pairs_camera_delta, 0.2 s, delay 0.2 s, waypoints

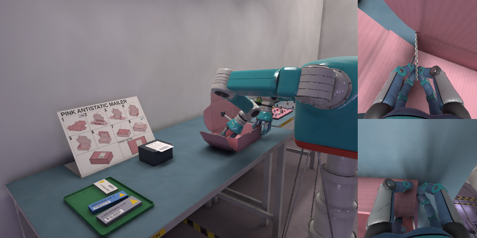R 450 82 1310, -16 97 17, 3 18 -98, 13, tips 0 -20 120, 7 0 117, 0 7 117, -26 0 122. L 232 106 1231, -53 72 45, -27 -64 72, 0, tips 0 5 121, 9 0 124, 0 -8 122, -6 0 122. Base. Camera 1282, -5 -96 -27

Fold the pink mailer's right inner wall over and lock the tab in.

R: position x=+1 y=+7 z=-22 rotation rx=+0.3 ry=+0.3 rz=-0.4 grip=-13 thumb thumb_x=+0 thumb_y=+13 thumb_z=-6 index index_x=-16 index_y=+0 index_z=-11 middle middle_x=+0 middle_y=-16 middle_z=-12 ring ring_x=+32 ring_y=+1 ring_z=-19 | L: position x=-2 y=+11 z=-24 rotation rx=-0.7 ry=+0.1 rz=-0.7 grip=-1 thumb thumb_x=-4 thumb_y=-23 thumb_z=-18 index index_x=-26 index_y=-2 index_z=-18 middle middle_x=-7 middle_y=+36 middle_z=-37 ring ring_x=+34 ring_y=-2 ring_z=-32 | base forward=+0 left=+0 turn_left=+0.0
